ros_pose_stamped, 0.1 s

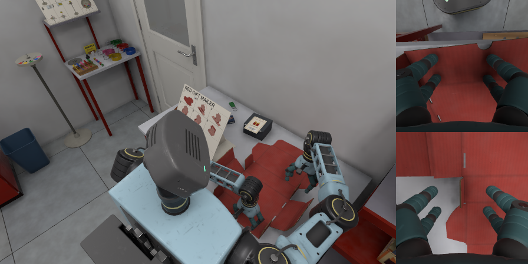R 554 -159 104, -22 2 -98, 8 100 0, 70, tips 18 -43 131, 19 43 131, -19 43 131, -19 -43 131. L 330 -54 17, 1 0 -100, 19 98 0, 70, tips 18 44 131, 19 -43 131, -19 -43 131, -19 43 131. Base. Camera -106 -262 991, 50 51 -70, 64 -76 -8
right_pose: {position: {x: 0.5538, y: -0.1586, z: 0.1038}, orientation: {x: -0.038, y: -0.993, z: -0.006, w: 0.110}}
right_gripper: {position: 0.0700}
right_thumb: {thumb_x: 0.0185, thumb_y: -0.0432, thumb_z: 0.1314}
right_index: {index_x: 0.0186, index_y: 0.0430, index_z: 0.1312}
right_middle: {middle_x: -0.0186, middle_y: 0.0430, middle_z: 0.1307}
right_ring: {ring_x: -0.0186, ring_y: -0.0431, ring_z: 0.1312}
left_pose: {position: {x: 0.3304, y: -0.0543, z: 0.0170}, orientation: {x: 0.098, y: 0.995, z: 0.000, w: 0.004}}
left_gripper: {position: 0.0701}
left_thumb: {thumb_x: 0.0185, thumb_y: 0.0435, thumb_z: 0.1307}
left_index: {index_x: 0.0186, index_y: -0.0428, index_z: 0.1308}
left_middle: {middle_x: -0.0186, middle_y: -0.0431, middle_z: 0.1310}
left_ring: {ring_x: -0.0186, ring_y: 0.0430, ring_z: 0.1309}
base: {forward: 0.0000, left: 0.0000, turn_left: 0.000}

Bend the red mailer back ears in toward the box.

right_pose: {position: {x: 0.5353, y: -0.1569, z: 0.0737}, orientation: {x: -0.038, y: -0.994, z: -0.003, w: 0.105}}
right_thumb: {thumb_x: 0.0184, thumb_y: -0.0425, thumb_z: 0.1314}
right_index: {index_x: 0.0186, index_y: 0.0426, index_z: 0.1311}
right_middle: {middle_x: -0.0186, middle_y: 0.0432, middle_z: 0.1307}
right_ring: {ring_x: -0.0186, ring_y: -0.0426, ring_z: 0.1311}
left_pose: {position: {x: 0.3289, y: -0.0539, z: 0.0055}, orientation: {x: 0.098, y: 0.995, z: 0.000, w: 0.002}}
left_gripper: {position: 0.0703}
left_thumb: {thumb_x: 0.0191, thumb_y: 0.0438, thumb_z: 0.1311}
left_index: {index_x: 0.0186, index_y: -0.0425, index_z: 0.1307}
left_middle: {middle_x: -0.0186, middle_y: -0.0435, middle_z: 0.1310}
left_ring: {ring_x: -0.0186, ring_y: 0.0427, ring_z: 0.1315}
base: {forward: -0.0002, left: 0.0000, turn_left: 0.001}
